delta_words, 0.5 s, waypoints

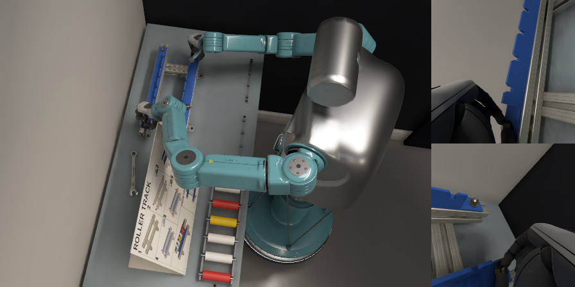R -16 1508 1079, 0 100 0, -46 0 89, 2, tips 14 34 106, 18 58 107, 7 45 63. L -194 1504 763, -22 95 -24, 75 0 -67, 2, tips 19 -34 106, 18 -57 107, 6 -45 63. Base. Camera 2365, 4 91 42, 100 -4 0

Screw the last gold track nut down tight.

R right 2 down 4 near 1 cw 14 close 2t507518490i503486492m500500500 L left 2 down 1 near 1 tipaway 0 close 2t500491495i501506497m500500500 B500500500
